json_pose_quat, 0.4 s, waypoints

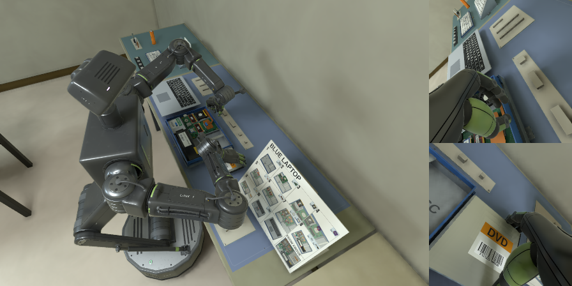R 420 -5 831, 1 -7 -100, 97 26 -1, 96, tips 15 -22 118, 21 114 119, 4 114 121, -12 113 118, -28 106 101. L 432 299 892, -1 -1 -100, 27 -96 0, 16, tips 15 -31 124, 23 -62 125, 6 -63 125, -10 -40 66, -21 -39 59. Base. Camera 253 -591 1737, 11 63 -77, 98 -20 -2
{"right": {"position": [0.420, -0.005, 0.831], "rotation": [0.025, 0.609, 0.792, -0.026], "gripper": 0.096, "thumb": [0.015, -0.022, 0.118], "index": [0.021, 0.114, 0.119], "middle": [0.004, 0.114, 0.121], "ring": [-0.012, 0.113, 0.118], "little": [-0.028, 0.106, 0.101]}, "left": {"position": [0.432, 0.299, 0.892], "rotation": [0.002, 0.991, 0.134, -0.005], "gripper": 0.016, "thumb": [0.015, -0.031, 0.124], "index": [0.023, -0.062, 0.125], "middle": [0.006, -0.063, 0.125], "ring": [-0.010, -0.040, 0.066], "little": [-0.021, -0.039, 0.059]}, "base": [0.000, 0.000, 0.000]}

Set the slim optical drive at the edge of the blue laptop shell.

{"right": {"position": [0.418, 0.007, 0.832], "rotation": [0.025, 0.606, 0.795, -0.027], "thumb": [0.013, 0.005, 0.124], "index": [0.019, 0.093, 0.125], "middle": [0.005, 0.100, 0.124], "ring": [-0.012, 0.104, 0.121]}, "left": {"little": [-0.021, -0.039, 0.060]}}
